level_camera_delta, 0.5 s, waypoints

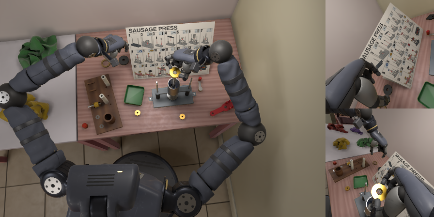R 43 817 369, -26 92 -29, -72 1 69, 23, tips 17 20 107, 17 72 108, 6 45 63, -10 43 56, -22 42 51. L -185 887 484, 1 100 0, -61 0 -79, 35, tips 15 -12 124, 15 -81 125, 6 -43 74, -10 -40 66, -22 -39 60. Base. Camera 1869, 0 96 27, 100 0 0

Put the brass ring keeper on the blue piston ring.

R501546500498500496485t500509497i501492497m500500500r500499500l500500500 L500500500500500500499t500499499i500500500m500500500r500500500l500500500 B500500500
